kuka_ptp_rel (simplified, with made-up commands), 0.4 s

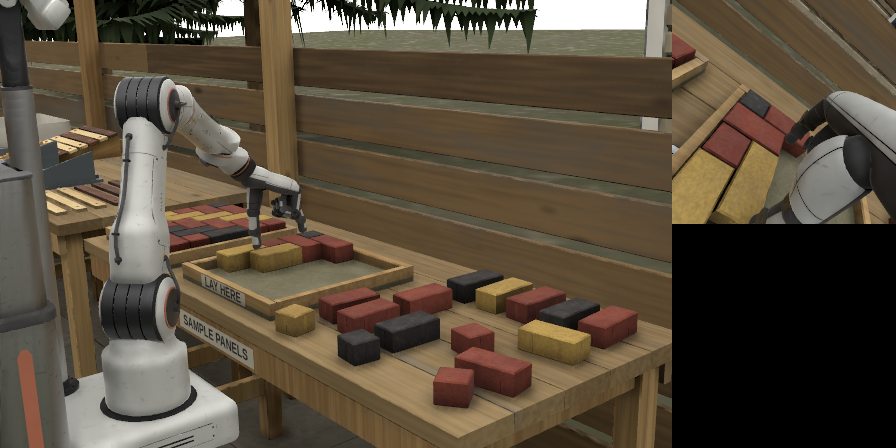R joints -45 12 102 -59 49 60, 582 378 102, 12 -1 -99, 99 1 12, 75, tips 24 3 179, 21 135 179, 9 64 89, -14 61 79, -32 59 72. Torso joints 352. Base. Camera -466 -1337 630, 56 79 -25, 81 -59 -3

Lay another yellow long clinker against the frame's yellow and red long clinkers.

PTP_REL {A1 10.99, A2 -5.10, A3 3.21, A4 15.30, A5 -2.81, A6 -19.94}
GRIP(71.1)
SET_thumb({thumb_x -2.2, thumb_y 2.5, thumb_z -1.5})
SET_index({index_x 1.0, index_y -8.2, index_z -0.1})
SET_middle({middle_x 0.0, middle_y -1.7, middle_z 15.3})
SET_ring({ring_x 0.2, ring_y -3.8, ring_z 13.4})
SET_little({little_x 1.4, little_y -3.8, little_z 12.4})
